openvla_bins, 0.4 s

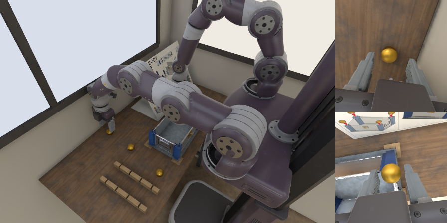R 46 -47 972, -5 71 70, 52 -59 62, 46. L -294 72 913, -5 72 69, -84 -40 35, 58. Base. Camera 756, 5 -71 -70

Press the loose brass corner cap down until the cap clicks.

128 124 124 127 127 128 130 128 128 128 128 128 128 158 128 128 128
